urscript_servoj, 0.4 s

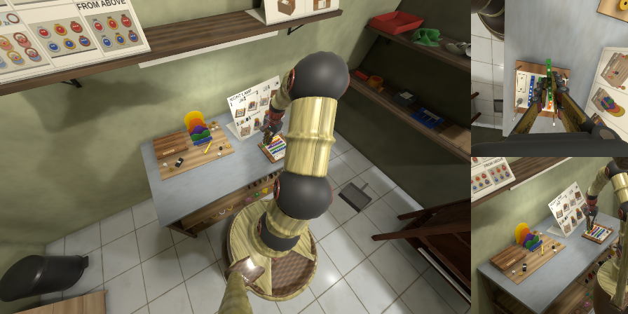R joints 36 11 31 98 1 40 40, 457 -304 108, 0 1 -100, 97 23 1, 9. Torso joints 191. Base. Camera 36 155 868, 46 -26 -85, -49 -87 0
servoj([0.6250, 0.1962, 0.5397, 1.7120, 0.0155, 0.6909, 0.6986])
rq_move(238)
set_torso([0.191])
set_base([0.000, 0.000, 0.0000])

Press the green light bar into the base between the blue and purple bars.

servoj([0.7594, 0.2993, 0.5428, 1.6221, 0.0099, 0.6691, 0.7904])
rq_move(255)
